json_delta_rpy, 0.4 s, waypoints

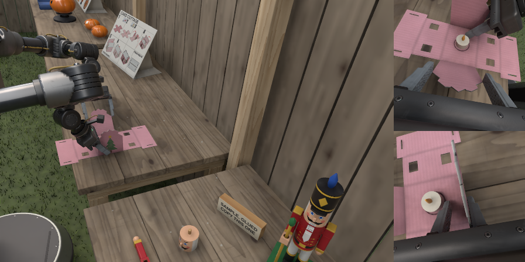R 476 6 17, 57 12 -81, 22 -98 1, 31. L 459 169 70, 15 -69 -71, -98 -21 0, 96. Base. Camera 513 -1007 819, 26 78 -57, 97 -24 10

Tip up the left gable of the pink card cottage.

{"right": {"position": {"x": 1.1, "y": 0.2, "z": -6.9}, "rotation": {"roll": -0.6, "pitch": 0.6, "yaw": 0.1}}, "left": {"position": {"x": 13.4, "y": -52.0, "z": 13.8}, "rotation": {"roll": -0.3, "pitch": -0.3, "yaw": -0.2}, "grip": 0.79}}
